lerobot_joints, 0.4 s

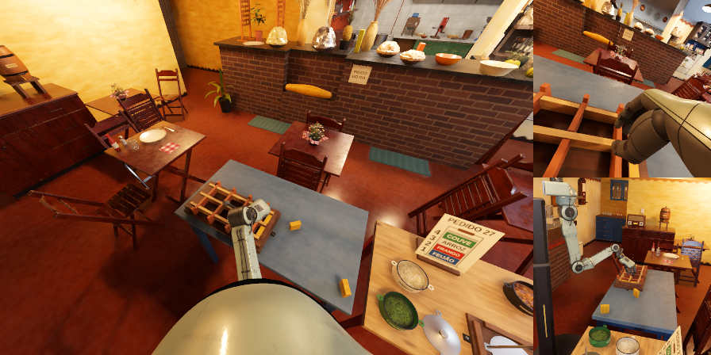R joints -7 3 113 -26 -84 58, 595 -12 116, 20 13 -97, 62 -79 3, 22, tips 19 36 148, 31 77 150, 8 77 150, -14 48 80. Torso joints 745. Base. Head -7 46. Camera 110 -10 887, 69 -8 -72, -12 -99 0
{"j1.pos": -6.7, "j2.pos": 2.8, "j3.pos": 113.3, "j4.pos": -25.8, "j5.pos": -84.1, "j6.pos": 58.3, "grip.pos": 19, "thumb_x.pos": 19.4, "thumb_y.pos": 35.6, "thumb_z.pos": 148.5, "index_x.pos": 31.3, "index_y.pos": 77.1, "index_z.pos": 150.2, "middle_x.pos": 8.1, "middle_y.pos": 76.7, "middle_z.pos": 150.0, "ring_x.pos": -13.6, "ring_y.pos": 48.5, "ring_z.pos": 79.6, "t1.pos": 745.2, "forward.pos": 0.0, "left.pos": 0.0, "turn_left.pos": 0.0, "pan.pos": -7.0, "tilt.pos": 46.0}

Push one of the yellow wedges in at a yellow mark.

{"j1.pos": 0.3, "j2.pos": -2.7, "j3.pos": 120.2, "j4.pos": -27.7, "j5.pos": -88.7, "j6.pos": 57.8, "grip.pos": 19, "thumb_x.pos": 19.6, "thumb_y.pos": 34.9, "thumb_z.pos": 147.8, "index_x.pos": 31.3, "index_y.pos": 77.8, "index_z.pos": 149.8, "middle_x.pos": 8.2, "middle_y.pos": 77.3, "middle_z.pos": 150.2, "ring_x.pos": -13.6, "ring_y.pos": 48.5, "ring_z.pos": 79.7, "t1.pos": 745.2, "forward.pos": 0.0, "left.pos": 0.0, "turn_left.pos": 0.0, "pan.pos": -6.9, "tilt.pos": 46.0}
